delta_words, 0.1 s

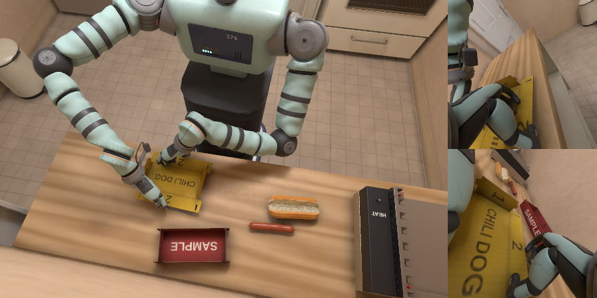R -209 837 228, 4 100 -5, 66 -7 -75, 30, tips 13 11 90, 12 71 92, 5 37 63. L -166 837 356, 6 100 3, 93 -7 37, 31, tips 15 -9 91, 13 -68 91, 5 -37 62. Camera 1703, -1 90 43, 100 1 0

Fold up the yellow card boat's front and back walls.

R right 1 up 7 away 5 tipaway 1 tipleft 1 close 5t500504499i501494499m500500499 L left 1 up 7 near 4 tipnear 1 tipleft 1 close 4t493496498i500500500m500500501
